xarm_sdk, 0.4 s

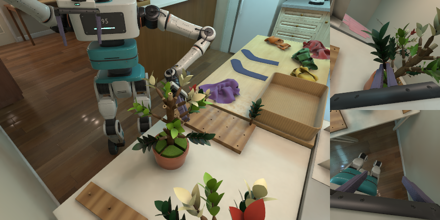R 285 -75 428, -9 -17 -98, 36 -92 12, 128. L 566 336 184, 97 10 -22, 24 -62 75, 11. Base. Camera 1103 203 694, -76 7 -65, 11 99 -2
right.set_servo_cartesian([285.0, -75.5, 428.1, 172.8, 8.3, 20.3])
right.set_gripper_position(850)
left.set_servo_cartesian([566.2, 336.3, 184.1, 106.5, -38.4, 85.7])
left.set_gripper_position(72)
base.move(0.0, 0.0, 0.0)

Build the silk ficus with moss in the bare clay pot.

right.set_servo_cartesian([285.0, -75.4, 428.2, 172.8, 8.3, 20.3])
left.set_servo_cartesian([563.2, 318.8, 191.5, 102.4, -35.0, 88.6])
left.set_gripper_position(0)
